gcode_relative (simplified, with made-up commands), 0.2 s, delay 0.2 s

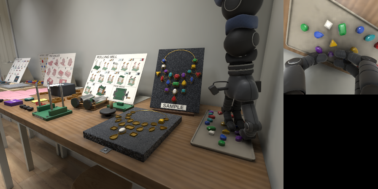R -187 -890 12, -8 -9 -99, 77 -64 -1, 18, tips 0 -21 159, 15 20 160, -15 20 160. Base. Camera -388 -424 228, 84 -50 -23, -51 -86 -1

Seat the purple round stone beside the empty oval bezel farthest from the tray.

G91 G1 X0.0 Y0.0 Z0.0 A0.0 B0.0 C0.0 S7.3
M100 (thumb) 0.0 1.4 0.2
M100 (index) 0.0 -2.0 0.0
M100 (middle) 0.0 -2.0 0.0
